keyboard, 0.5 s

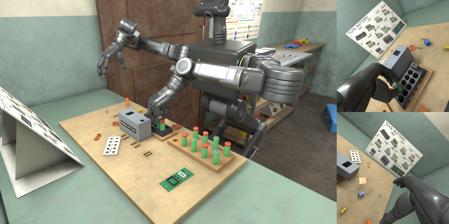R -253 257 960, 0 100 0, -74 0 -68, 96, tips 15 -12 123, 21 106 124, 4 106 125, -13 107 122, -28 104 102. L -41 380 732, -2 100 3, 95 1 30, 11, tips 15 -31 124, 23 -59 125, 7 -57 125, -10 -42 56, -22 -42 51. Base. Camera 468, 0 43 90, 100 1 0

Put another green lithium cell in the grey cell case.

L> z8 thumb -1 8 0 index 1 -8 1 middle 0 -6 1
